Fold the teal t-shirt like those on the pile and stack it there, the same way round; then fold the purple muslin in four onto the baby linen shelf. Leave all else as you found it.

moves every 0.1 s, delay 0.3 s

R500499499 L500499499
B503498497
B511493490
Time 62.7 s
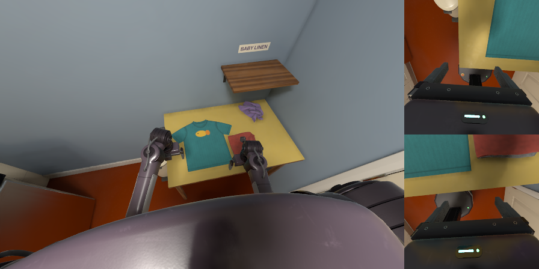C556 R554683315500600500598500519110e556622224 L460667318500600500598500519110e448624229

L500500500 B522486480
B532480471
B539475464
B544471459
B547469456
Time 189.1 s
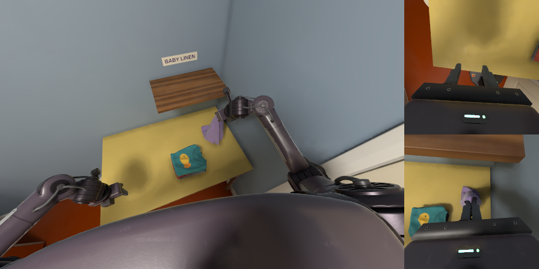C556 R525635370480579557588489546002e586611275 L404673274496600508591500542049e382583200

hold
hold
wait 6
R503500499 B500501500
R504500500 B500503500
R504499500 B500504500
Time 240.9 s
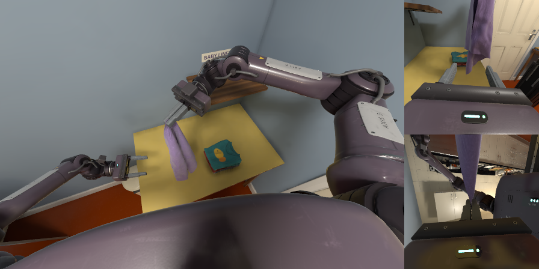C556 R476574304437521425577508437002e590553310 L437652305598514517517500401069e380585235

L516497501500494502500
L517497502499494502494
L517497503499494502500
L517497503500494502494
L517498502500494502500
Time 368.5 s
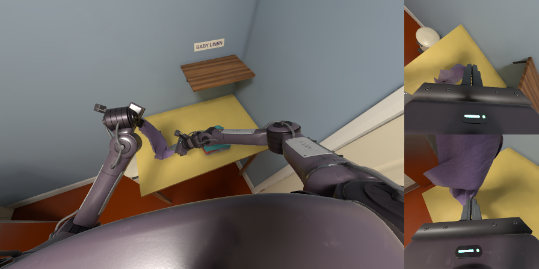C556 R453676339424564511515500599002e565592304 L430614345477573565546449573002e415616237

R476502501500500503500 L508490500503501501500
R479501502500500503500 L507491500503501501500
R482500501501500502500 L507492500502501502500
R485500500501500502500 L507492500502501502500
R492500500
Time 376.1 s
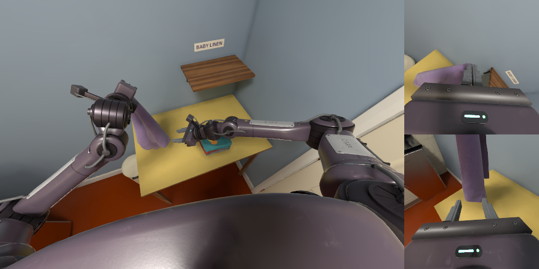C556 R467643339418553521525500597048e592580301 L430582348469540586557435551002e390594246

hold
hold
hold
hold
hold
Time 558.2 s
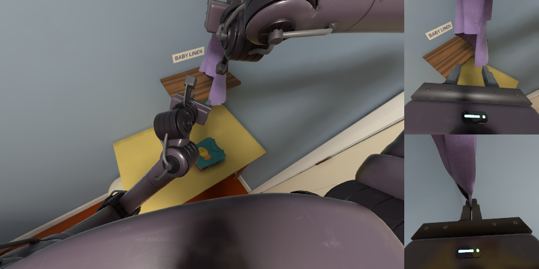C556 R514528368490506599402484491002e593508294 L500582340527542587591518463050e438617254

R497496497 L498501497502499500500
R496493497e495492497 L497503496505498499500
R494491497501500500500e494489495 L497503495506498499500
R494489496e493490495 L496503494506498499500
R494489497501500500500e494491496 L495504495507498499500e499508474
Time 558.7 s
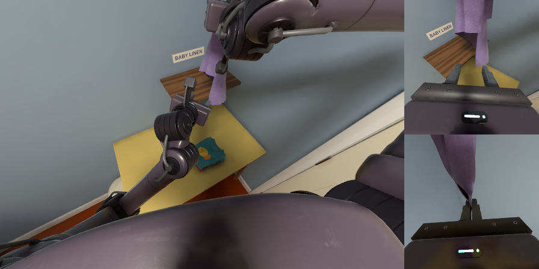C556 R513527368490506599402484491002e592507293 L499583340526539588592519465050e438619250

R494490497502500500500e493490496 L496505496508498499500e497507473
R494490497e492490496 L496505496508497499500
R493489497501500500500e492490496 L496505496509497499500
R492488496501500500500e491490495 L496506496509498498500
R492488496502500500500e491490494 L495506495509498498500
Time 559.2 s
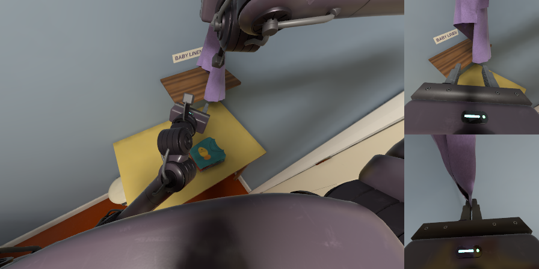C556 R511522367490503599402484491002e590502291 L497586339523527593593521471050e437622241

R491488495e490488493 L494505495510497498500
R491487495501500500500e489489495 L494505496510496499500
R491487495502500500500e490493498 L495506496510497499500
R490488495e490495499 L495505496510497498500
R490489495502500500500 L495505496511496498500
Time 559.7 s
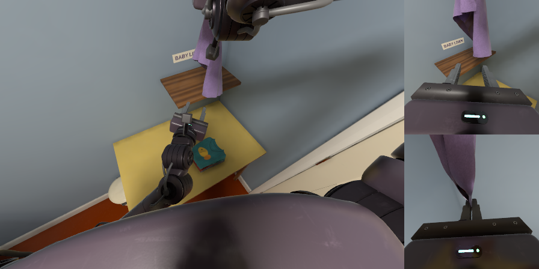C556 R507516366490501600402484491002e584494286 L495590337518508598595523481050e429622230

R490488495 L494504496511496499500
R489488494502500500500e488491494 L494503496511497499500
R488489493e485487489 L495503496511497498500
R489490492502500500500e486489492 L495502496512496498500
R489490492502500500500e487493497 L495501496512496498500
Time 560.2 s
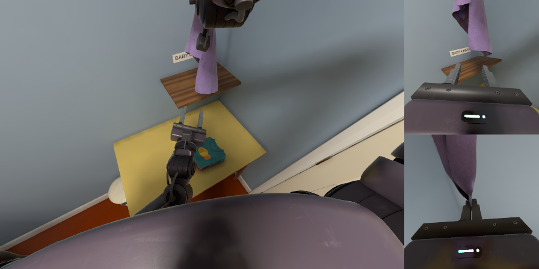C556 R502510364490498600402484490002e580492286 L492592336512490599597523491050e426622227

R489491493 L495501497511496498500
R488491493501500501500 L495501498511496498500
R488491492502500501500 L495500499511496499500
R487492492e485492491 L494500499511496499500
R486492491e483489486 L494500500511497498500
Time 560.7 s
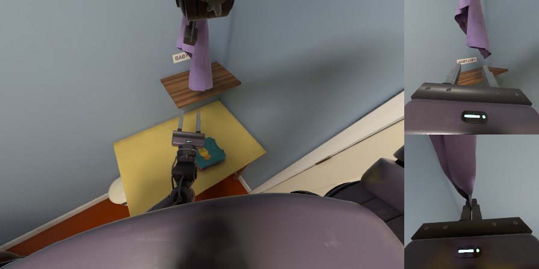C556 R495504361490495599402484490002e571486282 L489594335503466594598520504050e427622225

R486491490501500500500e484492489 L493500501511497498500
R487492490502500500500 L493500502511496498500
R487493491 L493500503511496499500
R487494492501500500500 L494500504510497499500
R486494492e484495491 L493500504510497498500
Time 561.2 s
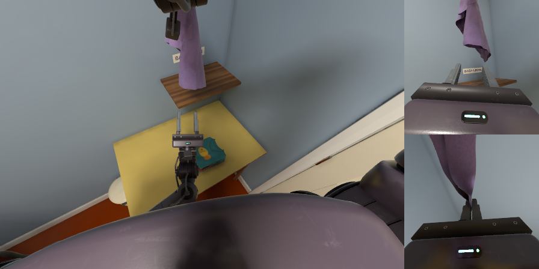C556 R488500357490493599402484489002e563482276 L486594336496447585598515514050e432623228

R486494491501500500500e482493485 L493499503510497498500
R487493490e484495488 L493499503509497499500
R487495490501500500500 L493499504508497499500
R487496492501500500500 L493499505508497498500
R488497493 L494499505508497498500
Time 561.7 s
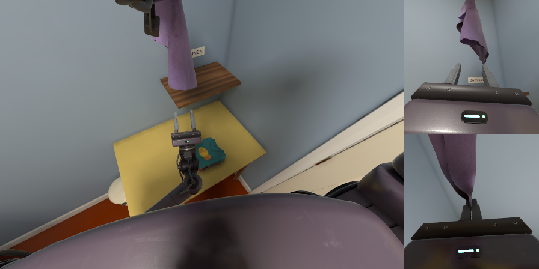C556 R480497353491491599402484489002e554479271 L482594338490432573597509522050e440624232

R489497493501500500500 L495499504508497499500
R490497492 L496498503507497499500
R490496492501500500500 L496499503506498499500
R490496492 L495499503506498499500
R491497493501500500500 L496498502505498499500e514495513
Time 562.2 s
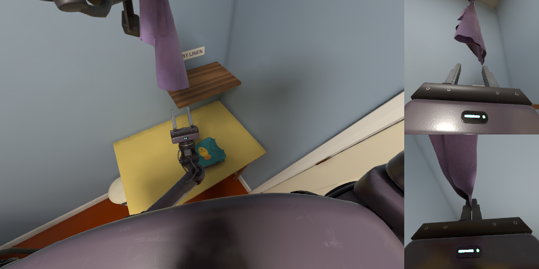C556 R473495349491490599402484489002e548479269 L478594341484422561596503529050e449623237

L499498501503499500500
L500499500
hold
hold
hold
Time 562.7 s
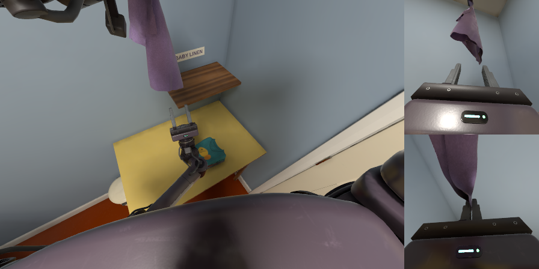C556 R469494347491489599402484489002e544479268 L477594343482418555595500531050e455621241

hold
L501500499
R502499499
L501499499
hold
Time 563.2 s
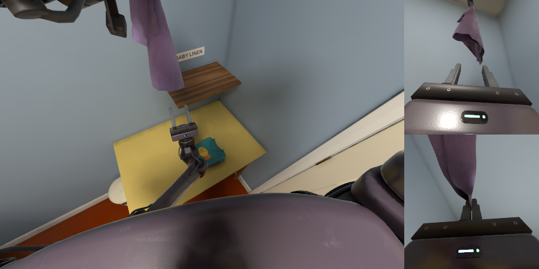C556 R470494347491489599402484489002e544479268 L477594343482418555595500531050e455621241

hold
hold
hold
hold
hold
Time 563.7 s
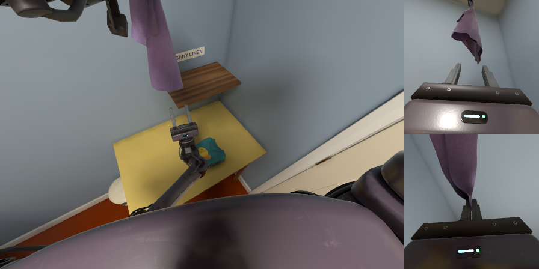C556 R470494347491489599402484489002e545479268 L477594343482418555595500531050e455621241

hold
hold
hold
hold
hold
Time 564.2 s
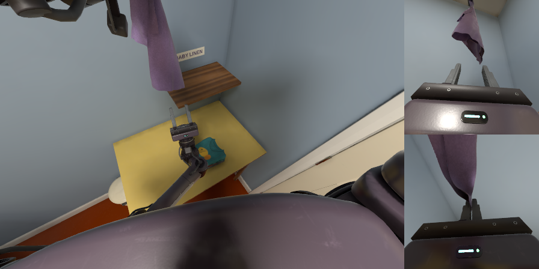C556 R470494347491489599402484489002e545479268 L477594343482418555595500531050e455621241

hold
hold
hold
hold
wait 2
R496498494500498500500 L498499497500497501500
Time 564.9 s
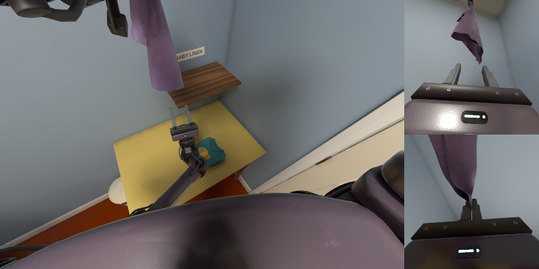C556 R470494347491489599402484489002e545479268 L477594343482418555595500531050e455621241

R492496489500497500500 L496499496501494503500
R491494487500497500500 L495499495501493504500e503500498
R490494487500497500500 L495498495500493504500e501501496
R490495488501497500500 L494498496500494504500e500501497
R491495489501497500500 L494499496501494504500e502500499
R491496490500496500500 L494499496501493504500e503500500
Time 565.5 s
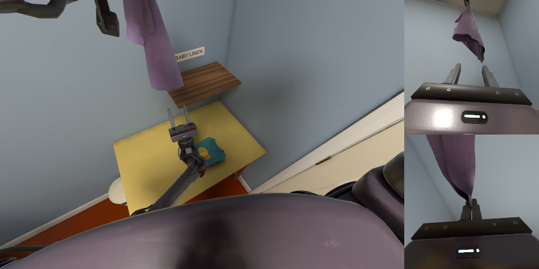C556 R467493344487489598402484485002e545479267 L475594342481417553592504539050e456621240

R492496491500496500500 L495499496500493504500e502500499
R493496491500497500500 L495498496500493504500
R493496490500497500500 L495498496501493504500
R493496490500497500500 L495498496501493504500
R493496491500497500500 L495498496500493503500
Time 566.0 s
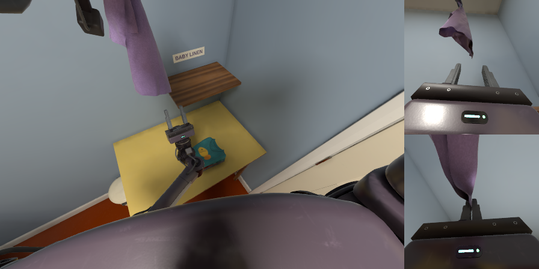C556 R462491339480489597404484479002e545478266 L472594340481415550586511550050e456622239

R494496491500497500500 L494499496500494503500e500501498
R494496492500497500500 L495499496501494504500e501501497
R494497492500496500500 L495498496501493504500
R495497493501496500500 L495498497500493504500
R496497493501497500500 L495498497500492505500
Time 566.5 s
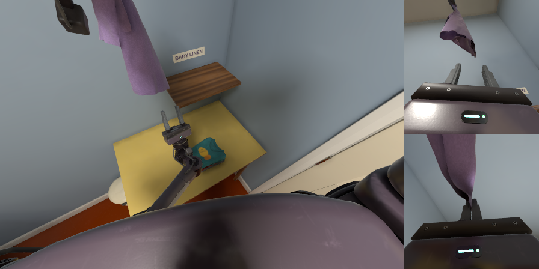C556 R457489334474489596405484473002e545478265 L469593339481413546577517562050e455622238

R496497493500497500500 L494498497501490505500e503499500
R496497494500497500500 L494497496501489505500
R496498494500497500500 L495496496501490506500
R497498495500497500500e504499499 L494495498501490506500
R497498496500497500500 L493495498500490506500e498500501
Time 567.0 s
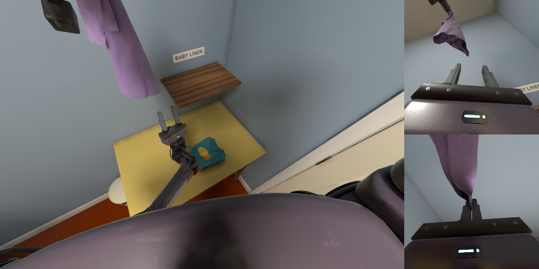C556 R454488331468489594407485467002e547477265 L465592337481411543563522574050e455622238

R498498496500497500500 L494495498500490506500e497500500
R498499495500496500500 L494495498501490505500e497500503
R498499496500496500500 L494494499501490505500e497500504
R499499497500497500500e505503512 L494493499501490506500e495500502
R500499498500498500500e504504515 L493493499501490506500
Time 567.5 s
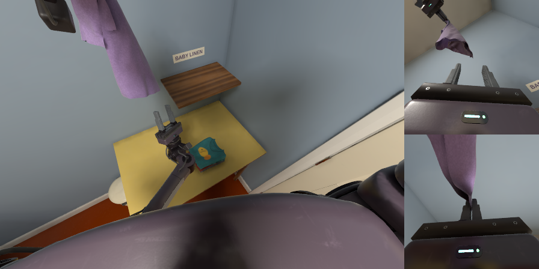C556 R453487330463489592409485462002e549477264 L462590337483409539546528584050e454622239

R500499499500498500500e504504512 L493493500500490506500
Re503503507 L493493500500490506500
L493493499501490505500
L493492499501490505500e496499502
L493492499501491506500e494499501
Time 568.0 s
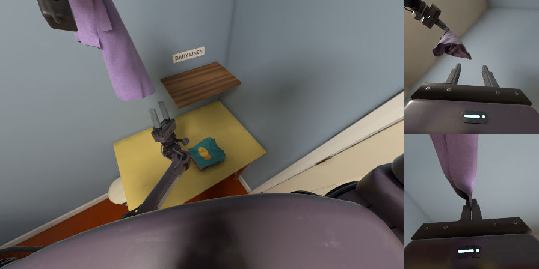C556 R452487329459489590411484457002e553479269 L458586337487407535524531592050e449622240

L496496498500494504500e495500502
R500500498 L499498499500498501500
hold
hold
hold
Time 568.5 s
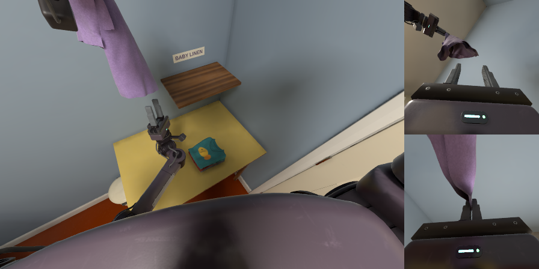C556 R452487329459489590411485457002e553479269 L455584337489406533509532594050e446622241

hold
hold
hold
hold
hold
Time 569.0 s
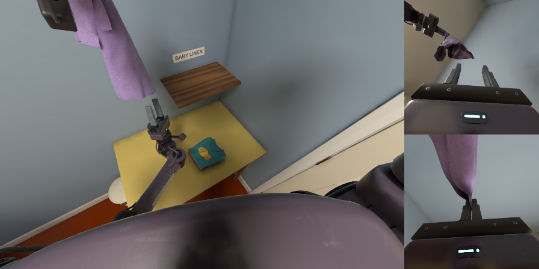C556 R452487329459489590411484457002e552479269 L455584338489406532509531594050e446622241

hold
L503497500501502499500
L504495502501504499500
L505493503502505499500
L505492504502506498500
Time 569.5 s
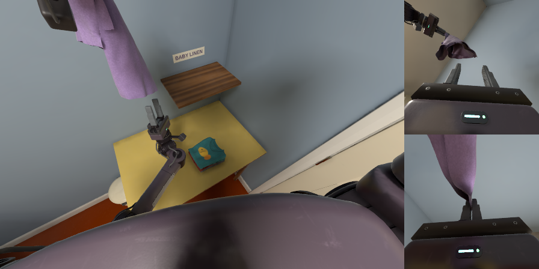C556 R452487329459489590411484457002e552479269 L455584338489406532510531594050e446622241

L504490504502507498500
L503489504502508498500
L502488504502507499500
L501487503501505499500
L500486503
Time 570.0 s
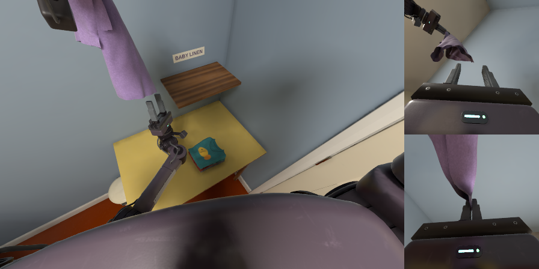C556 R452487329459489590411484457002e552479269 L457579341490405530523527593050e447621244

L500486503
L499487503
L499487502
L500487501
L499490501
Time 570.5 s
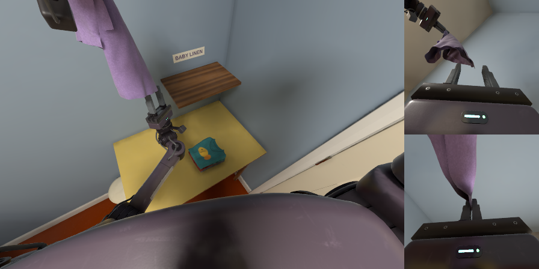C556 R452487329459489590411484457002e552479269 L457572343490405530528526592050e443620247

L500494500
hold
hold
hold
hold
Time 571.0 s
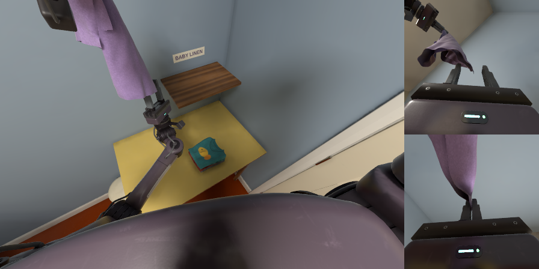C556 R452487329459489590411484457002e553479269 L457568344490405530528526592050e441620248

hold
L501499499500500500486
hold
hold
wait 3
L500499498500500500486
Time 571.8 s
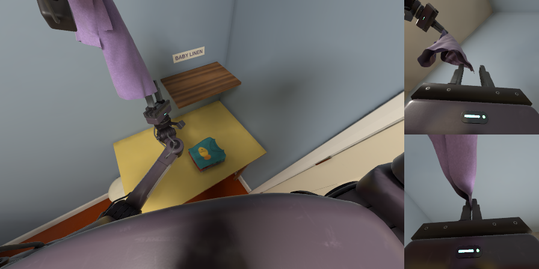C556 R452487329459489590411484457002e552479269 L457568344490405530528526592036e441620248

hold
hold
hold
L501499499501500500487
hold
hold
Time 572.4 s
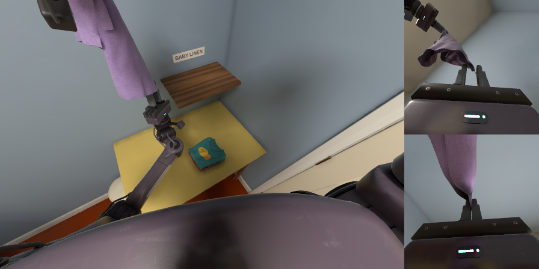C556 R452487329459489590411484457002e552479269 L457568344490405530528526592022e440620248

hold
L501499498500500500495
hold
hold
hold
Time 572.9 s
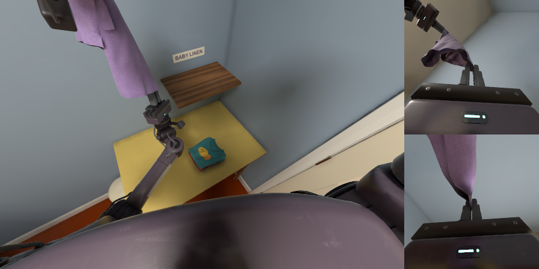C556 R452487329459489590411484457002e552479269 L457568344490405529528525593008e441620248

hold
hold
hold
hold
hold
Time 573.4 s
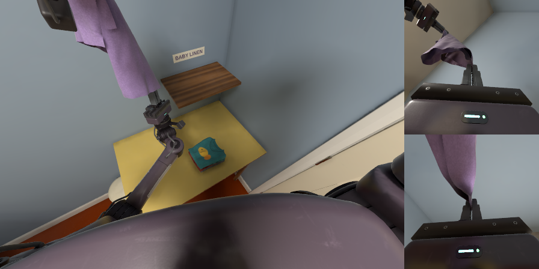C556 R452487329459489590411484457002e552479269 L457568344490405529528525593002e441620248

hold
hold
hold
hold
hold
hold
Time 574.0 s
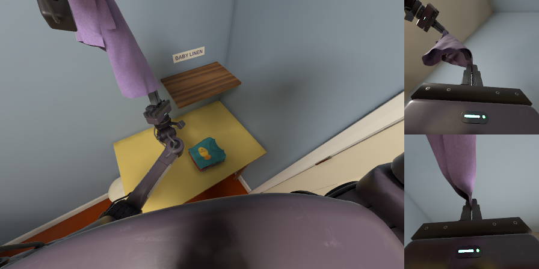C556 R452487329459489590411484457002e552479269 L457568344490405529528525593002e441620248

R513501505500500501500 L500499498498499501500
R524502511499500502500 L500499498497498503500
R531503515498500502500 L501499498496498504500
R533504516498500502500e531511518 L501499498496498503500
R533505517497500503500e533516523 L501499498496498503500
R533506518497500503500 L500499498496497503500
R534507519498501503500 L499499498495497504500
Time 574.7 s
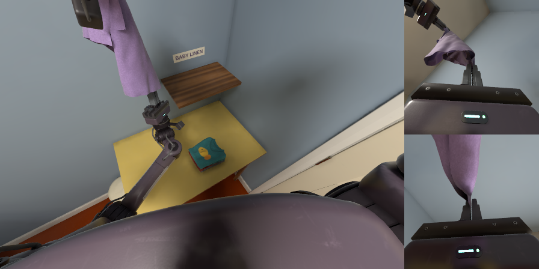C556 R460488334459489591411482458002e561480273 L456568344492406533525530592002e436620247

R535507518498501503500 L500499497495497504500
R535508518497500503500 L500498496495497504500
R535510519496500503500e537522505 L501498497494497504500
R534512520497500503500e534523503 L501498498494497505500
R533513520497500503500e532525503 L501498498494496505500
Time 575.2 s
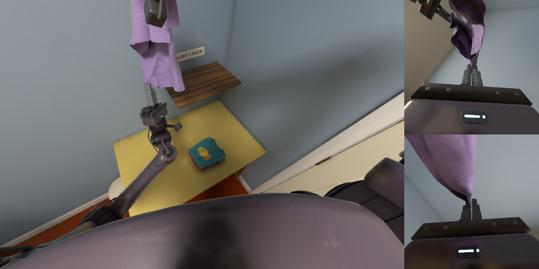C556 R480492346460492591412474459002e585491282 L456568343497409542517541590002e425619243

R531513520496500503500e530526502 L501498498494496506500
R529514519496500503500e527526501 L502498498493496506500
R527516518495500504500e524526500 L501497497493495508500
R526520518495500504500e522526499 L502497497492495510500
R525523518495500504500 L503497498492495511500
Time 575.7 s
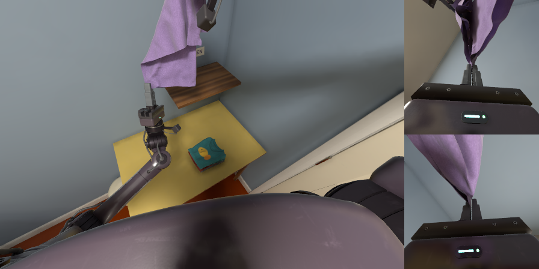C556 R498500358461496592414466462002e602505282 L457568343503415553506553585002e415616239

R524525519494499504500 L503496498492494511490
R522526520494499504500 L503496498491494511500
R521527519494500504500 L504496498491494511500
R519529518494500504500 L503496498492494511500
R517528517494499504500 L503496498492495510500
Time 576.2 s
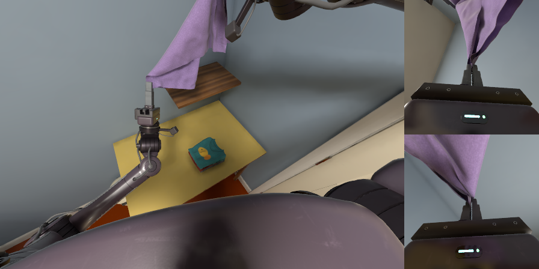C556 R513512369460503592417456465002e613520281 L458566342511426566486565575002e403610236

R515527517494499504500 L503496498491495510500
R512525516494499503500e503507499 L503496498491494511500
R509522514494499502500 L503496498492494511500
R508519513495500502500 L503496498493496511500
R507520513495500501500 L503496498494497511500
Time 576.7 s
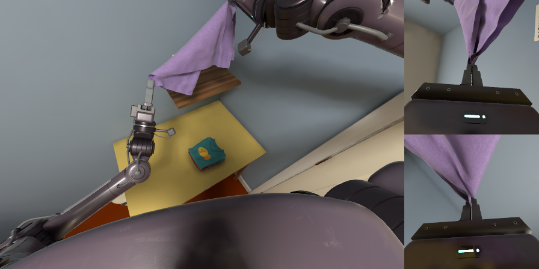C556 R522528380458511590421446470002e618529279 L460564342517442579465572560002e394604234

R506518513495499500500 L504496499494497512500
R505517512496499499500 L505496500494497512500
R504516512496500499500 L505497500494497511500
R503514511496500500500 L506497499494498510500
R503514511496499500500 L505496499495498510500
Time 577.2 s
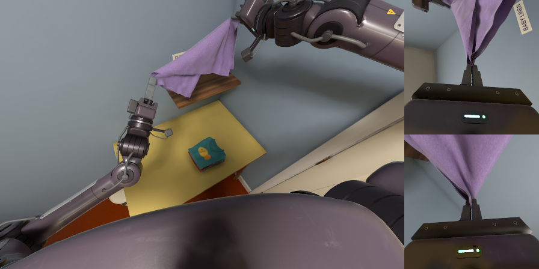C556 R527538388457519588423442475002e618530281 L463563342521456587446569548002e390600234

R502513510496499500500 L505497499495497510500
R501512509496500500500 L506498500495498509500e498494509
R500510508496500500500 L505497500495498508500e498494510
R499509508497500499500 L505497500496498508500
R498509507497499499500 L505498500496498508500
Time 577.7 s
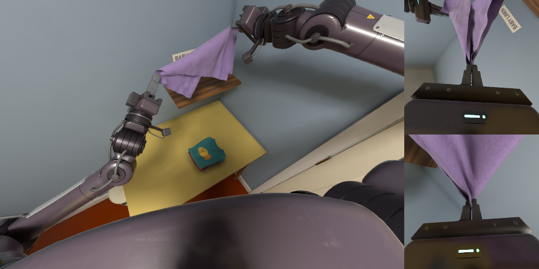C556 R528547395456526586423440478002e616530284 L466561343524470592431561538002e388597236

R498508506497499500500 L504498499496498507500
R498507506497500500500 L504497499496498507500
R498505504498500500500 L504497499497499506500
R499502502499500500500
R499500499 L500499498500500501500
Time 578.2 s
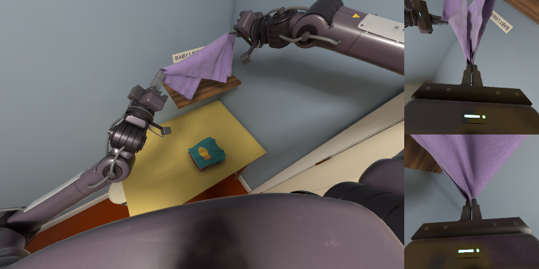C556 R528553400456532584422440482002e613530287 L469560344524482595421553530002e388595240

hold
hold
hold
hold
R499499499
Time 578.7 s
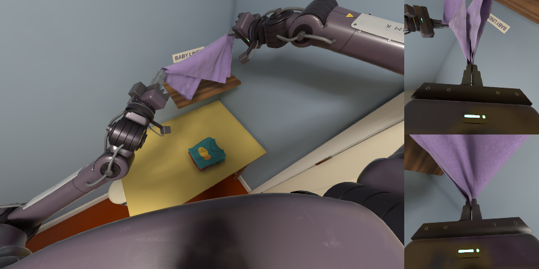C556 R528555402456534583422439483002e612529289 L470560344524486596418549528002e388594242

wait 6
R499499499
hold
hold
hold
hold
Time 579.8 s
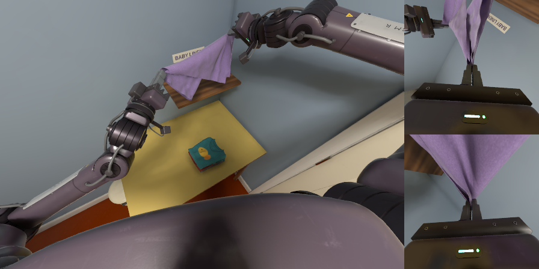C556 R527555402456534583422439483002e611529289 L470560344524486596418549528002e388594242

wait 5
R498499504499500500500e493494506 L502499500499499500500
R496499510e488492510 L505499503
R495499514499500500500 L506500505499498500500
R495500515498500499500 L506500505498498501500
R494499516498499499500 L506498504498498501500
R493499515 L507499503498498500500
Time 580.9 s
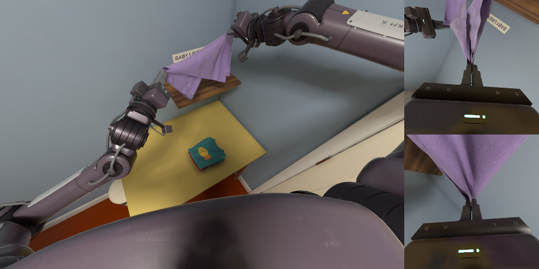C556 R527555405455534583422439483002e609527291 L471559345523487596417549527002e390595244

R493500515498500500500 L508500503498497500500
R492499516498500500500 L509499504498497500500
R492500516498500500500 L509499505498497500500
R491501516498500499500 L509500505497497501500
R491500516498499499500 L509500504497497501500
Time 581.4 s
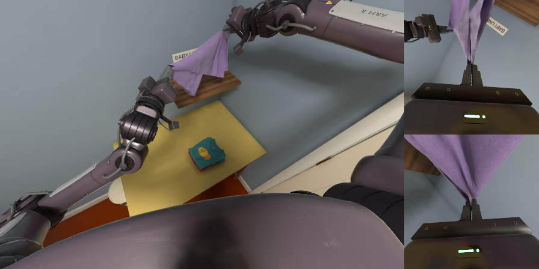C556 R523555415455538581422439485002e600525299 L476559348519491598416550520002e399600253

R491501515497499500500 L509500504497497500500
R490504514496500499500 L510500503497498500500
R489509513495500498500 L511501503497498501500
R488516513495499499500 L512503503497498501500
R487524512494499499500 L512503502496498500500
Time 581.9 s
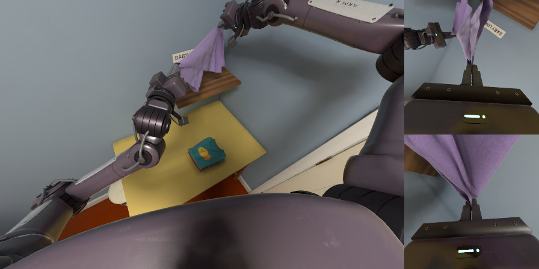C556 R518556425454543578422439488002e588524306 L481560352513497599414550513002e408602261

R486529511494499498500 L512504502496498500500
R486532509495499498500 L511504502497499500500
R488534505495499498500 L510505502497499501500
R489533502494499499500 L509504501496498501500
R491530499495500499500 L508504500496498500500
